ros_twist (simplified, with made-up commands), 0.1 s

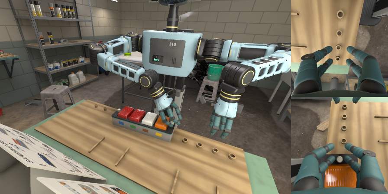R 373 157 93, -3 61 -79, 100 6 0, 24, tips 18 -20 131, 19 20 131, -19 19 131, -19 -20 131. L 384 322 119, 0 0 -100, -100 -6 0, 34, tips 19 25 131, 19 -25 131, -19 -25 131, -19 25 131. Base. Camera 878 236 464, -81 -37 -47, -43 90 4

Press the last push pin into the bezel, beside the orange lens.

right_twist: {linear: {x: 0.001, y: 0.000, z: 0.052}, angular: {x: 0.00, y: 0.00, z: 0.00}}
right_gripper: {position: 0.024}
right_thumb: {thumb_x: 0.000, thumb_y: 0.000, thumb_z: 0.000}
right_index: {index_x: 0.000, index_y: 0.000, index_z: 0.000}
right_middle: {middle_x: 0.000, middle_y: 0.000, middle_z: 0.000}
right_ring: {ring_x: 0.000, ring_y: 0.000, ring_z: 0.000}
left_twist: {linear: {x: 0.000, y: 0.000, z: 0.000}, angular: {x: 0.00, y: 0.00, z: 0.00}}
left_gripper: {position: 0.034}
left_thumb: {thumb_x: 0.000, thumb_y: 0.000, thumb_z: 0.000}
left_index: {index_x: 0.000, index_y: 0.000, index_z: 0.000}
left_middle: {middle_x: 0.000, middle_y: 0.000, middle_z: 0.000}
left_ring: {ring_x: 0.000, ring_y: 0.000, ring_z: 0.000}
cmd_vel: {linear: {x: 0.000, y: 0.000}, angular: {z: 0.00}}
